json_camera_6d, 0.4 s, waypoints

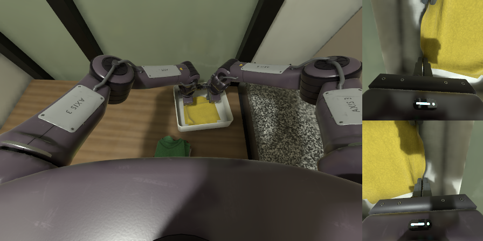R 156 -132 832, -7 18 98, -11 -98 17, 3. L 29 -118 826, 0 17 99, 12 98 -17, 3. Base. Head 0 64. Camera 721, 0 -43 -90
{"right": {"position": [0.156, -0.132, 0.832], "rotation": [-0.991, 0.096, -0.089, -0.110, -0.980, 0.167], "gripper": 0.003}, "left": {"position": [0.029, -0.118, 0.826], "rotation": [0.993, -0.116, 0.018, 0.118, 0.978, -0.170], "gripper": 0.003}, "base": [0.000, 0.000, 0.000], "head": [0.002, 1.118]}

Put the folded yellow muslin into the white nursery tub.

{"right": {"position": [0.156, -0.136, 0.834], "rotation": [-0.991, 0.098, -0.087, -0.111, -0.980, 0.165], "gripper": 0.015}, "left": {"position": [0.029, -0.122, 0.827], "rotation": [0.993, -0.116, 0.019, 0.117, 0.978, -0.171], "gripper": 0.013}, "base": [0.000, 0.000, 0.000], "head": [0.002, 1.118]}
